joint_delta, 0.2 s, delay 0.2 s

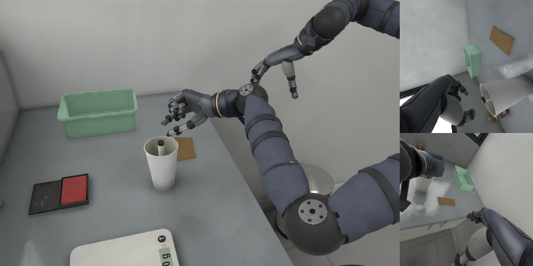R joints 98 19 -87 109 -117 93 -91, 504 12 1082, 0 0 -100, 100 0 0, 96, tips 15 -12 123, 21 106 124, 4 106 125, -13 107 122, -28 104 102. L joints 58 42 -58 103 8 -67 -6, 685 264 1042, 59 66 -46, -75 66 -2, 20, tips 15 -22 124, 15 -71 125, 6 -44 74, -10 -40 66, -22 -39 60. Torso joints 710. Camera 277 830 1486, 41 -72 -55, -87 -49 1

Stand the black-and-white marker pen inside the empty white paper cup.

R501499501499501501499500 L541485493568524402501501t500500500i500500500m500500500r500500499l500500500 T499
